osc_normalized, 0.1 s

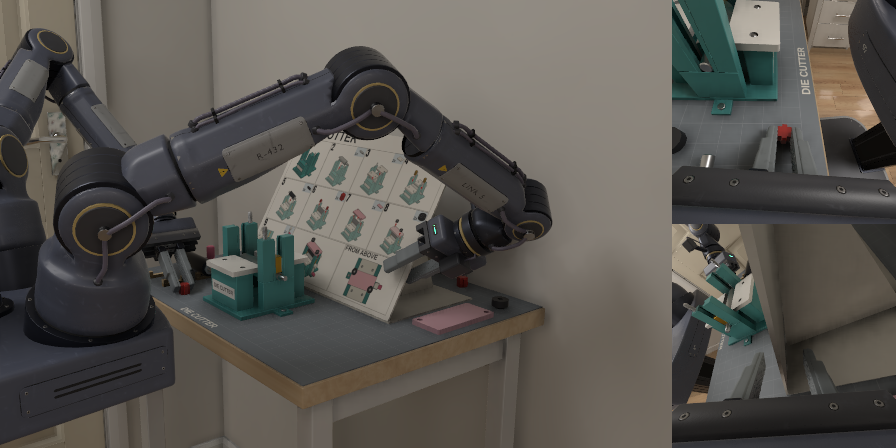R 516 -279 75, -22 82 -53, 86 -9 -50, 44. L 325 56 17, -13 -73 -67, -98 18 0, 15. Base. Camera -351 -1029 422, 67 70 -23, 72 -69 1

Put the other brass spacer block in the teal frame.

[0.000, 0.000, 0.000, 0.000, 0.000, 0.000, 0.26, 0.000, 0.000, 0.000, 0.000, 0.000, 0.000, 1.00, 0.000, 0.000, 0.000]
